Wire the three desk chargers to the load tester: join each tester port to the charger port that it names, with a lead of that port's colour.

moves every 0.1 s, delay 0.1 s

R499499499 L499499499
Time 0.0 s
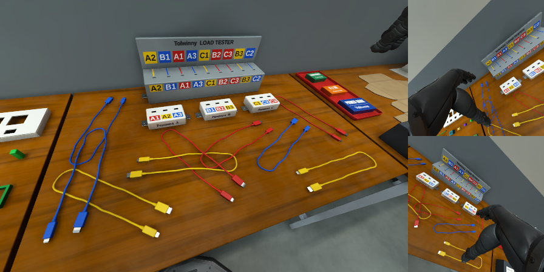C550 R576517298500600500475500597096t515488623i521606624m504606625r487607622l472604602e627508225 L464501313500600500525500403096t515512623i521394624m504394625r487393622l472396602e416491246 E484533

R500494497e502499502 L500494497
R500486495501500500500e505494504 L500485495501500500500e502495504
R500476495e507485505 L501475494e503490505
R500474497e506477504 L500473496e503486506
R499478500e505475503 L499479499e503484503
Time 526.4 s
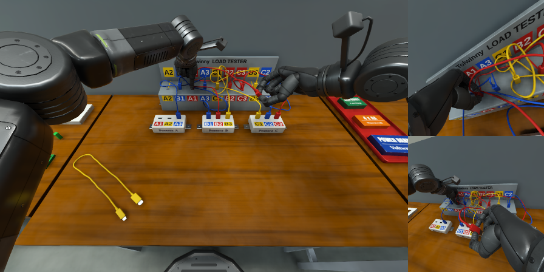C549 R537560333429571504506500600005t517532607i518560608m507545562r490543556l478541550e628534254 L490581385501600502516501401000t514461624i518444625m507455563r490458556l478458551e443529298 E500536

L497508499
L497508497
L498508496
L500508497
L499508499
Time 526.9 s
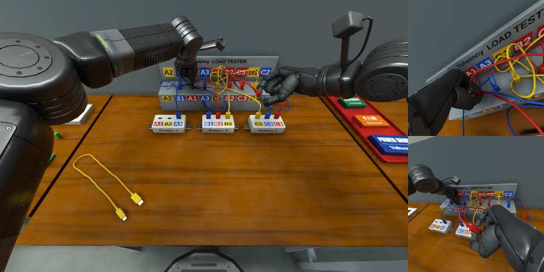C549 R537560333429570504506500600005t518532607i518560608m507545562r490543556l478541550e628534254 L490581385501600502516502401000t514461624i518444625m507455563r490458556l478458551e442529298 E500536

L499508501
L498508500
L498509498
hold
hold
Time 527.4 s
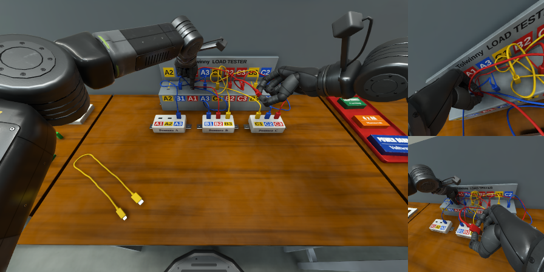C549 R537560333429571504506500600005t518532607i518560608m507545562r490543556l478541550e628534254 L490581385501600502516501401000t514462624i518445625m507455563r490458556l478458551e443530298 E500536

hold
hold
hold
Rt500510496i502489494
L498507498t503480492i501519492r500499499
L499504498t503482493i501517493
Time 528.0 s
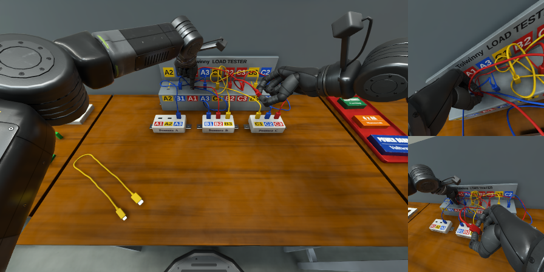C549 R537560333429571504506500600005t518532607i518559607m507545562r490543556l478541550e628534254 L490581385501600502516501401000t513462624i518445625m507455563r490458556l478458551e443530298 E500536

L499500498t503483494i498516494
L500496499t502484494i495514494
L498495499t504485495
Lt505486495
L497496498500500500500i502514495
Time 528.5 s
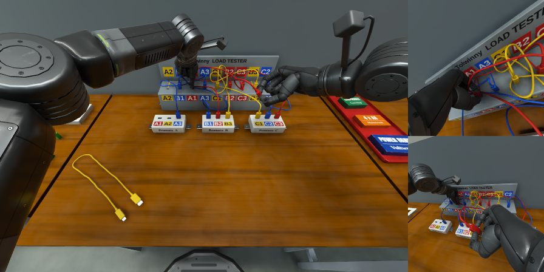C550 R537560332429570504506500600005t517532607i518559608m507545562r490543556l478541550e628534253 L490581384500600500516500401000t511462624i517444626m507455563r490457555l478458550e443529297 E500536

Li501514495
hold
Lt504486496
Lt504488496i502513495r500500501l500500501
L497498499t504495498i501506497m500500502r500502502l500500502
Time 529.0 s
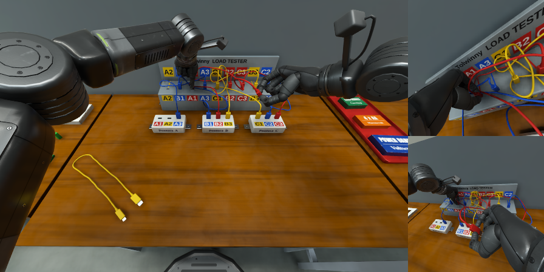C550 R537560332429571504506500600005t517532607i518559608m507545562r490543556l478541550e628533253 L490581384500600500516500401000t512462624i516443626m507455563r490457555l478458551e443529297 E500536

L497499499t503504500i500497499m499501507r500502506l501502504
Lt503509500i499492500m499501510r500502509l501502505
Lt502509500i499491500
Li499492500m500500505
R498500500 L500498499t500502500i499495500r500500502l500500502
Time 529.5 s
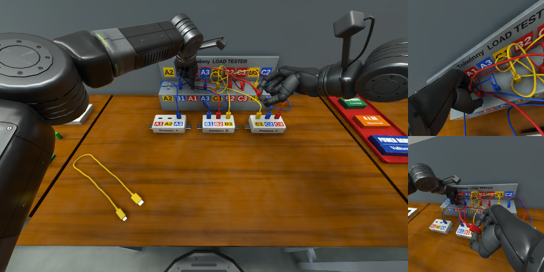C549 R537560332429571504506500600005t517532607i518559608m507545562r490543556l478541550e629534253 L490581385500600500516500401009t515470624i516436625m506456573r490460565l479460556e443529298 E500536

R493500499500501500500 L500491499i499497500
R489500499500502500500 L499481498i499500500l500500502
R486500499501503500500 L499472498i500501500
R485501499501503500500 L498465496499499499500i500502500
R482502499500504500500 L497458491498497498500l500501501e506481494
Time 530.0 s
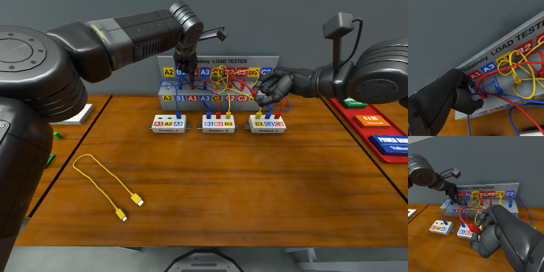C550 R533561333429570506509500600005t517532607i518559608m507545562r490543556l478541550e627533255 L490574384500600500516500401011t515471624i515434625m506456574r490460566l478460558e444527297 E500536

R480502499500505499500e489490514 L494459482495493496500
R478501500500505499500e486487516 L491470472492489494500
R476500499501505500500 L488483466490486492500
R475502499500505500500 L487493463489485492500l501500500
R475503500500506500500 L488496462488484492500
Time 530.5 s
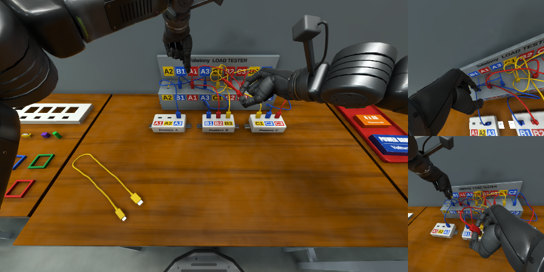C550 R524562333430571512516500599005t517532607i518559608m507545562r490543556l478541550e622528261 L487559373510599490530488405011t515471624i515435625m506456574r490460566l478461559e441517293 E500536

R475502500500506500500 L489496462488484492500
R475502499500506500500 L489496462488484491500
R475502499500505500500 L488496461488485491500
R475502500501505500500 L487497461488485491500e474495491
R475502500501505500500 L488496462489485492500e475495490
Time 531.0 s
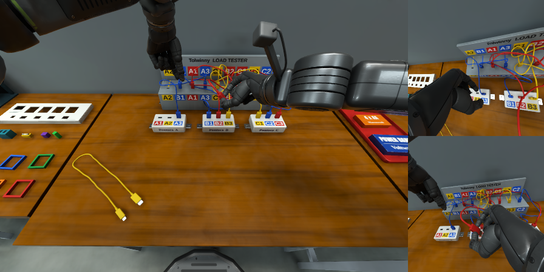C550 R512563333432571518525500597005t517532607i518559608m507545562r490543556l478541550e613525271 L483558355528593477550465421011t515471624i515435625m506456574r490460566l479461559e428514289 E500536

R475502499500506500500 L488496462489484492500e474496489
R475502499500506500500 L489496461488484492500e473500489
R476503499500506500500 L488497461488484491500e472499487
R477503500500505500500 L488497461488485491500e472503488
R479501500500505500500 L489497462488485491500e472502486
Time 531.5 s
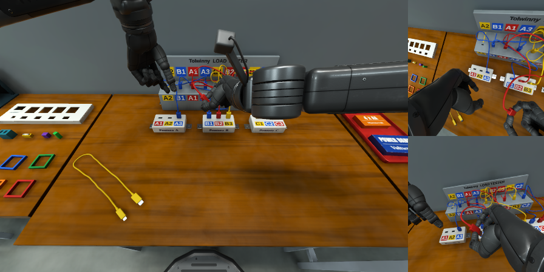C550 R501565334434571525534500594005t517532607i518559608m507545562r490543556l478541550e602523280 L478556337547583470562445444011t515471624i515435625m506456574r490460566l479461559e415512284 E500536

R480501500500504500500 L491497463488485492500e474505487
R483501499501504500500 L497500471490486493500e480505490
R486502499500503500500 L507505486492490494500e495507501
R489500500500503500500 L516509502495493496500e508504508
R491501500500502500500 L519510511497497498500e516504513
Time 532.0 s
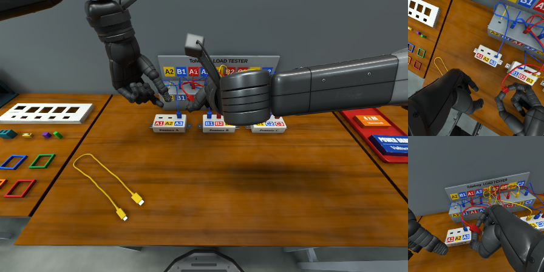C550 R493566335435571529540500591005t517532607i518559608m507545562r490543556l478541550e591521286 L478556325563572470564430467011t515471624i515435625m506456574r490460566l479461559e404514279 E500536

R493500500500502500500 L516507511
R496500499 L510503506
L504500502
hold
hold
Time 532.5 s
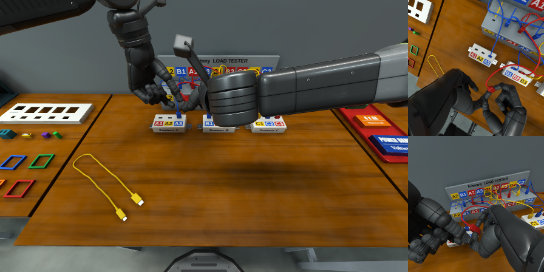C550 R490567335436571530543500590005t517532607i518559608m507545562r490543556l478541550e587521288 L483559328564570470564429470011t515471624i515435625m506456574r490460566l479461559e409515282 E500536

R500499499
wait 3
L501499499
R502499499
hold
L501499499
hold
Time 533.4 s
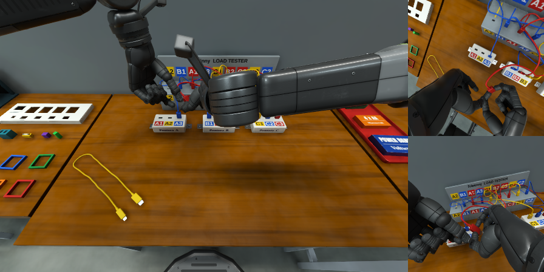C550 R490567335436571530542500591005t517532607i518559608m507545562r490543556l478541550e587521288 L483559328564571470564429470011t515471624i515435625m506456574r490460566l479461559e409515282 E500536

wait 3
L505501505498499502500t500498500i500501500
L509502511496498503500t500497499i500503499
Rt501508496i502491495 L512504514496498503500t500492498i501507498m500500498r500500498l500500498
L512504512497499502500t500499500i500501500m500501500r499500500l500500501
Rt501507497 L510504510t500497500i500503500m500500499r500500499l500500499
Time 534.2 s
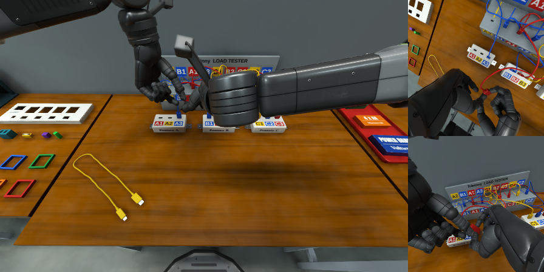C550 R490567335436571530542500591005t517532607i518559608m507545562r490543556l478541550e587521288 L486560332563571468566430474006t515468624i515438624m506456574r490460566l479461559e415515286 E500536

Ri501492495 L507502507t501494499i501506499m500500497r500500497l500500498
L504501504t500503501i500498501m500500501r500500501l500500501
hold
Ri502492496 Lm500500502r500500502l500500502
Rt500506498 Lt500498500i500502500m500500501
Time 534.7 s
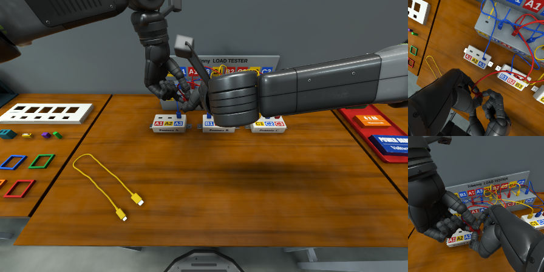C550 R490567335436571530542500591005t518532607i518559608m507545562r490543556l478541550e587521288 L489562335562571467567430475005t515468624i516438625m506457574r490460566l479461559e420517288 E500536

Lt500494500i500505500
Ri501492496 Li500505500
Lt500495500i500505500
Lt500495500i501505500
Lt500498499i500503499
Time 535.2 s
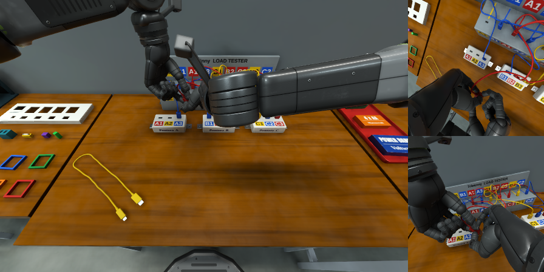C550 R490567335436571530542500591005t518532607i519559608m507545562r490543556l478541550e587521288 L489562335562571467567430474000t515464625i516442626m506457574r490460566l478461560e420517288 E500536

Lt500494497i501507497m500500498r500500499l500500499
Lt501489496i502511496m500500497r500500497l501500497
Rt500505498i501494497 Lt501488496i502512496m500500497
Rt500502499i500498499 Lt501488496m500500497r500500497l501499497
Rt500499500i500501500 Lm500500497r500500497l501500498
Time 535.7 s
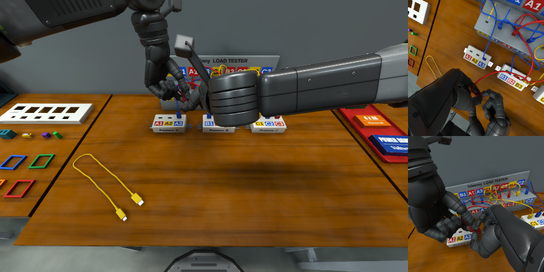C550 R490567335436571530542500591005t518532607i518559608m507545562r490543556l478541550e587521288 L489562335562571467567430474000t515463624i516443626m506457572r490460564l479461557e420517288 E500536

Rt500498500i500501500 Lm500500497r500500497l500500498
Rt500498500i500502500 Lm500500497r500500497l500500498
Rt500497500i500502500
Rt499494500i499507500m500499502r500499501l500499501 Lm500500497r500499497l500499498
Rm500499506r500500503l500499503
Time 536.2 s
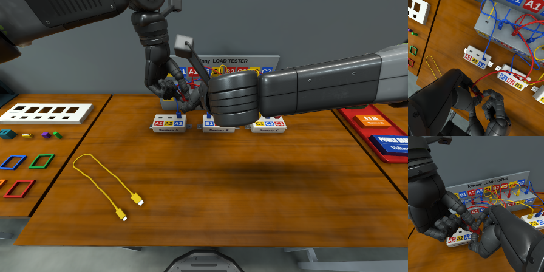C550 R490567335436571530542500591009t518530607i518562608m507545562r490543556l478541550e587521288 L489562335562571467567430474000t515462624i516443626m506456568r490460560l479460554e420517288 E500536

Rt499498500r500499505l501498506 Lm500500497l500499498
Rm500500506r501497505 Lm500500497r500499498
R501498498m500500506r500498505
R505495496r500499504l500500502
R511492494m500500503e510495493 Li502512495m500499499r499498499l500499499
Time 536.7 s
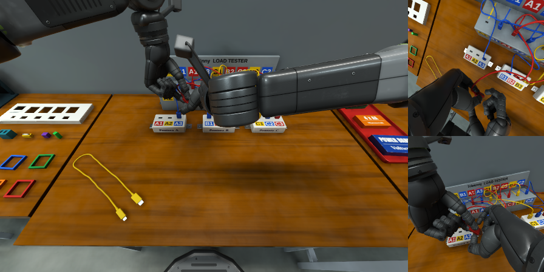C550 R490567335436571530542500591015t517526607i517568608m507544571r490540562l478539556e587521288 L489562335562571467567430474000t515462624i516443626m507456564r490459557l478459552e420517288 E500536

R517493492r500500502l500500502e516495490
R519497490m500500501r500500502
R518502491l501500502
R514503493
R508503495
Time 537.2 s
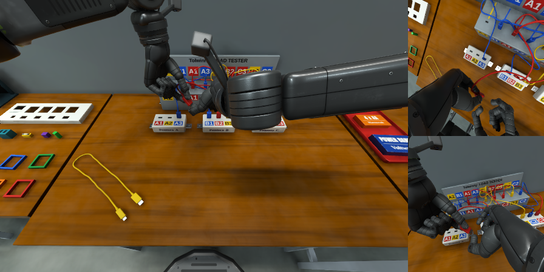C550 R497565331436571530542500591015t517526607i517568608m507544574r490540566l478539559e594519284 L489561335562571467567430474000t515462624i516444625m507455563r490457556l478458551e420516288 E500536

R503501497
hold
hold
R501498499 L497492501503503502500
R502498499500499500500 L494485504506507503500
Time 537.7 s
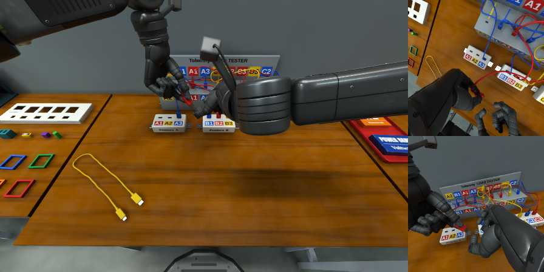C550 R500566330436571530542500591015t517526607i517568608m507544574r490540566l479539560e596520283 L489561335562571467567430474000t515462624i516444625m507455563r490457556l478458551e420516288 E500536

R502497499 L490476507509512505500
R502497499501498500500 L488472508510515506500
R502497500501498500500 L486468509511517507500e507484493
R503497500500498500500 L486467510512517507500e506484492
R503497500500498500500 L486468510513517507500e504485492
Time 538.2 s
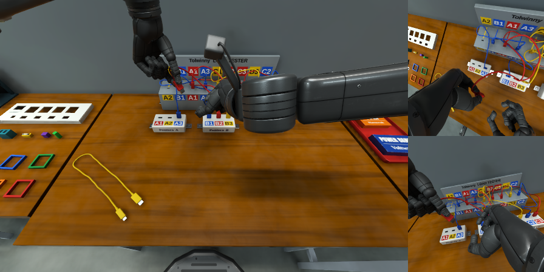C550 R501565331435571529540499592015t517526607i517568608m507544574r490540566l479539560e598521282 L483550339548581467564442450000t515462624i516443625m507455563r490457556l478458551e422511286 E500536

R503496500500497500500 L486470509513517507500e501488492
R503496500 L486473509512517507500e499489491
R504496501500497500500 L485477509512517507500
R504496501500497500500 L486483509512517507500
R504496501500497500500 L486488508512517507500
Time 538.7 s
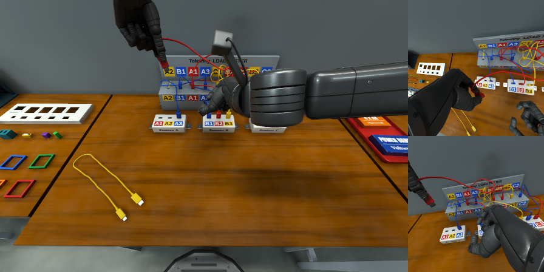C550 R502564331434571526536499593015t517526607i517568608m507544574r490540566l479539560e601521280 L475538345529592474551461423000t515462624i516444625m507455563r490457556l478458551e422505282 E500536

R504496500500497500500 L486492508513517507500
R504495500500497500500 L485494508513516506500
R504495500500497500500 L485495508513517506500
R504495500500497500500 L485496508512517507500
R504496500500497500500 L485497509512517507500
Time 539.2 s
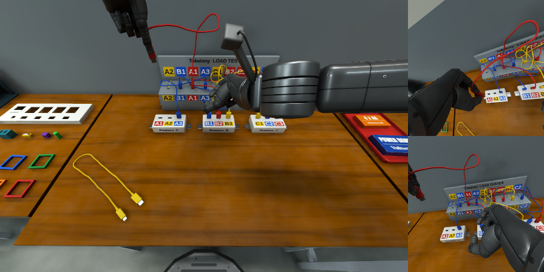C550 R504563332433571522531500595015t517526607i517568608m507544574r490540566l479539560e604522278 L468535350513598487530484406000t515462624i516444625m507455563r490457556l478458551e415505279 E500536

R504496500500497500500 L485500509512516507500
R503496500501497500500 L486514508512516506500e477511494
R503496500500497500500 L488531506510514505500e475516495
R503497500 L491549503507509504500e477521499
R503497500500498500500 L496558501503504502500e483523503
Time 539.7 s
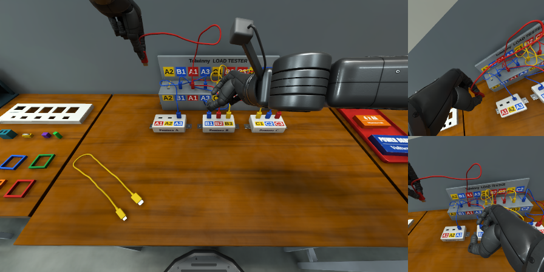C550 R506561332432571519527500596015t517526607i517568608m507544574r490540566l479539560e607522276 L461543355502600503506503400000t515462624i516444625m507455563r490457556l478458551e405509276 E500536

R502498500 L499563500t503489497e487525506
R503498500500498500500 L500563499e491525508
R502497500 L500560499e493522507
L500557499e495523508
R501498499500499500500 L500546499e497519507
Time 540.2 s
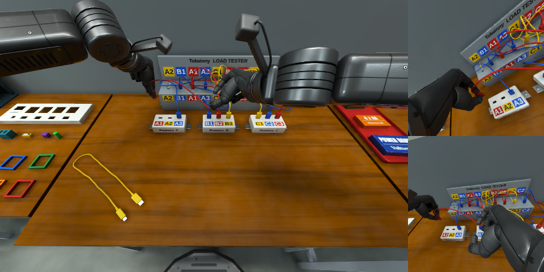C550 R507561332432571517524500597015t517526607i517568608m507544574r490540566l479539560e609523275 L460572355501600505504505400000t516463624i516444625m507455563r490457556l478458551e398520278 E500536

R502498499 L500534499e498516506
L500518499e500507503
hold
R500499499 L500501499
Lt501488496i502511496
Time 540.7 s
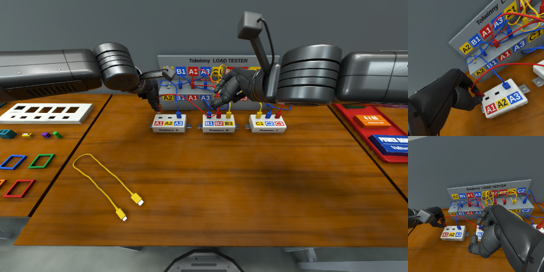C550 R507560332431571517523500597015t517526607i517568608m507544574r490540566l479539560e609523274 L460585355501600505504505400000t516463624i516444625m507455563r490457556l478458551e398526280 E500536

hold
hold
L501503499499501500500
L501508500497501501500
L501510500
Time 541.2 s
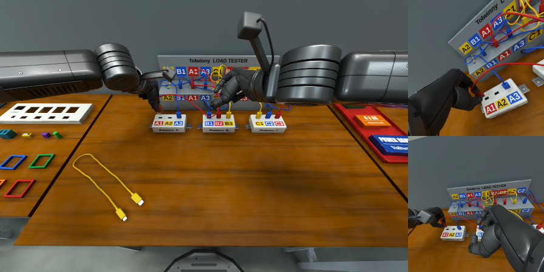C550 R507560332431571517524500597015t517526607i517568608m507544574r490540566l479539560e609523274 L460586355501600504503504400000t516463624i516444625m507455563r490457556l478458551e398526280 E500536

L500509500498500501500
L500507499
L500506499
L500505499
L500504499
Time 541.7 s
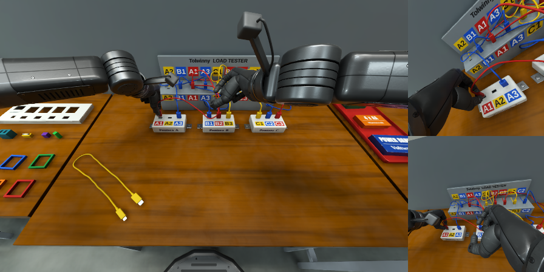C550 R507560332431571517524500597015t517526607i517568608m507544574r490540566l479539560e609523274 L460590355500600501503501400000t516463624i516444625m507455563r490457556l478458551e399528282 E500536

hold
hold
L500501499
hold
hold
Lt502481492i503518492m500500501r500500501l501500501
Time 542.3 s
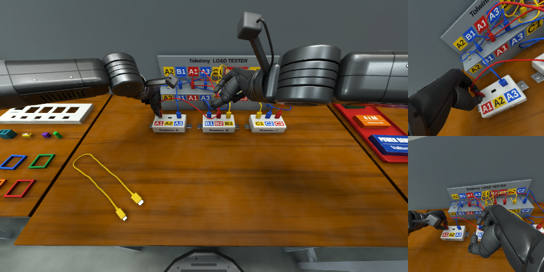C550 R507560332431571517524500597015t517526607i517568608m507544574r490540566l479539560e609523275 L460591355500600502503502400000t516462624i516444625m507455563r490457556l478458551e399529282 E500536

Lt504473487i505526487
Lt504472487i506527487
L500501499500499500500r500500499
Li506527486m500500499l500500499
L499502498
